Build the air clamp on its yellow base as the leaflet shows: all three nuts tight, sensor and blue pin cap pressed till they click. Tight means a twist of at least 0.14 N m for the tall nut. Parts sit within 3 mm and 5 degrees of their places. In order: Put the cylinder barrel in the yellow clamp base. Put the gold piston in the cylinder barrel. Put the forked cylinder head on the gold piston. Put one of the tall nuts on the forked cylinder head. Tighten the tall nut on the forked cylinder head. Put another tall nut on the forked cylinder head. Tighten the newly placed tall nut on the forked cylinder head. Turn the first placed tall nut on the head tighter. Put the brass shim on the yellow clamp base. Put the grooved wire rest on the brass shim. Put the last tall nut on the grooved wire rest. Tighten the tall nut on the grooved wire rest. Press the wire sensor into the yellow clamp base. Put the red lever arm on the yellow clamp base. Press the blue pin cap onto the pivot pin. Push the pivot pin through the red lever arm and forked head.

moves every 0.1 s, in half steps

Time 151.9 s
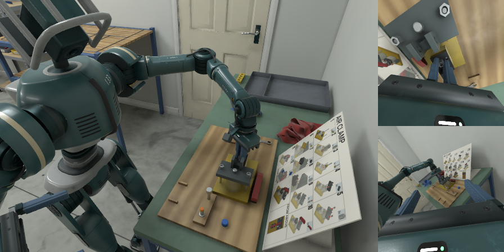C537 R443601306584507553549530418110e356649314 L542653399500600499462500592012e511586466

L499500499500612500500
L499500499500612500500
L499500499500612500500e500498500
L499500499500612500500
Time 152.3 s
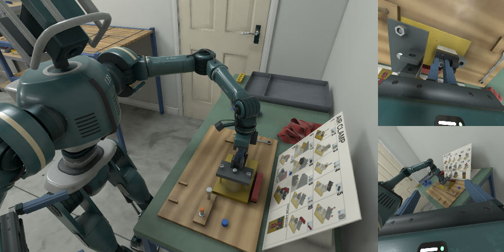C537 R443601306584507553549530418110e356649314 L542653399500600499541501591012e511586466

L499500499500604500500
L499500499500566500500
hold
L500500500500504500500
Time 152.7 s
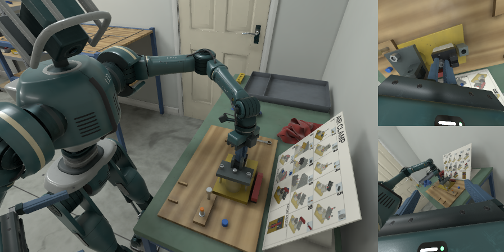C537 R443602306584507553549530418110e356649314 L542653399500600499579501561012e511587466

hold
hold
L499500499500500500510
L499500499500500500505
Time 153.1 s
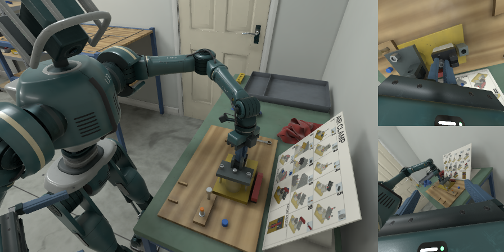C537 R443601306584507553549530418110e356649314 L542653399500600499579501561013e511587466

hold
hold
L501500501500492500500
L501500501500454500500
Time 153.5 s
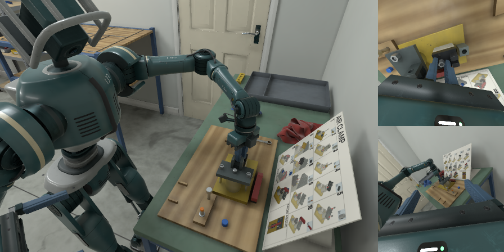C537 R443601306584507553549530418110e356649314 L542653399500600499578501562017e511587466

L501500501500414500500
L500500500500394500500e499492499
L500500500500390500500
L500498500500388500500
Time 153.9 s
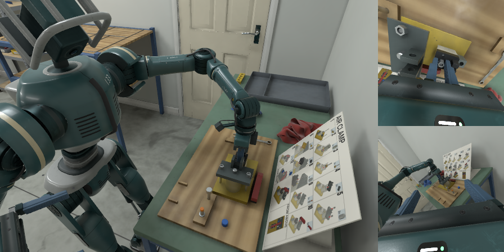C537 R443602306584507553549530418110e356649314 L542653399500600499521501598017e511586466

L500500500499388501500
L500502500499388501500
L500500500500388500500
L500500500500390500500e500490497
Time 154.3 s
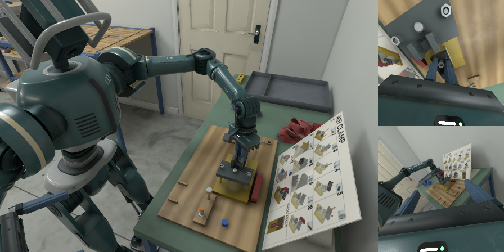C537 R443601306584507553549530418110e356649314 L542653399499600499443500582017e511586466

L500500500500390500500
L500500500500388500500
L500498500500388500500
L500500500500390500500
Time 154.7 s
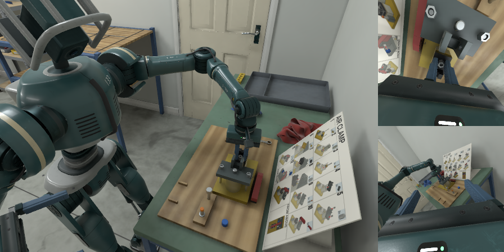C537 R443601306584507553549530418110e356649313 L542653399500600499401500516017e511585466

L500500500500390500500
L500500500500388500500
L500500500500388500500
L500500500500388500500e500496500
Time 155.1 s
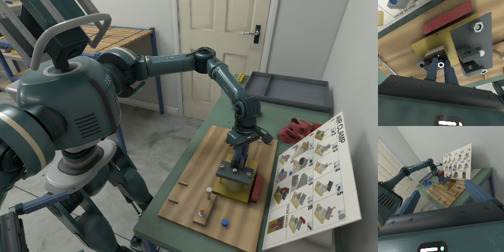C537 R443601306584507553549530418110e356649313 L542653399499600500420499440017e511585466

L500500500500390500500
L500500500500390500500
L500502500500388500500e499492501
L500500500500388500500
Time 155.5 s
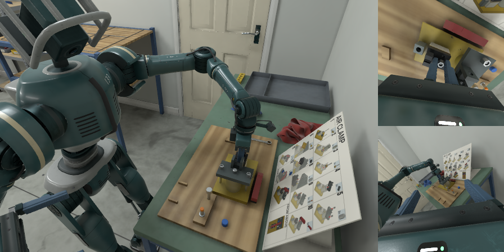C537 R443602306584507553549530418110e356649314 L542653399499600499488499401017e511584465

L499498499500390500500
L500500500500390500500
L500500500500388500500
L500500500500388500500
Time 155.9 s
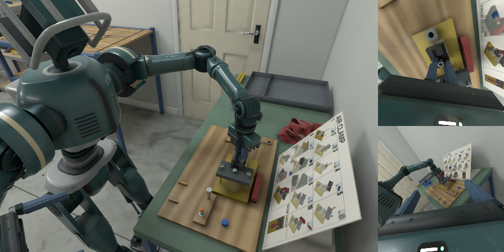C537 R443601306584507553549530418110e356649314 L542653399499600499563500422017e511583465

L500500500500396500500
L500500500500434500500
L500500500500474500500
hold
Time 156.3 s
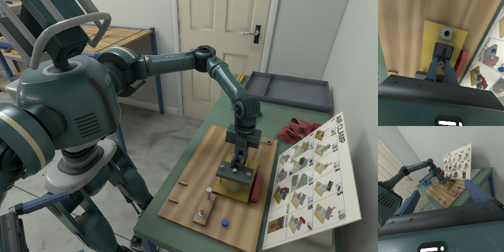C537 R443601306584507553549530418110e356649314 L542653399500600499593500462017e511583465

L500500500500500500483
hold
hold
hold
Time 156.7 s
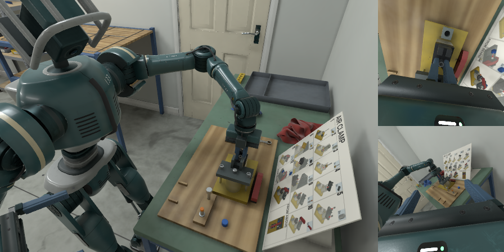C537 R443601306584507553549530418110e356649314 L542653399500600499593500462012e511583465

L500500500500508500500e500492497
L500500500500546500500
L500500500500586500500
L500500500500606500500
